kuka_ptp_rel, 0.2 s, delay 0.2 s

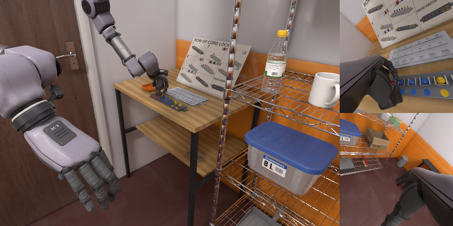R joints -58 0 137 0 -42 0, 167 -270 969, 0 0 -100, 100 0 0, 96, tips 15 -12 123, 26 105 124, 5 106 125, -16 106 122, -40 102 103. L joints -58 19 97 -33 -53 129, 7 478 840, 1 0 -100, 0 -100 0, 3, tips 16 -34 108, 22 -60 110, 5 -43 74, -11 -40 66, -27 -38 59. Torso joints 638. Base. Camera 423 -503 1273, -32 83 -45, 94 35 -1

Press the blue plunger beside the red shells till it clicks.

R: PTP_REL {A1 0.01, A2 0.10, A3 0.00, A4 -0.03, A5 0.00, A6 0.11}
L: PTP_REL {A1 0.08, A2 -0.01, A3 0.15, A4 0.10, A5 -0.16, A6 -0.18}
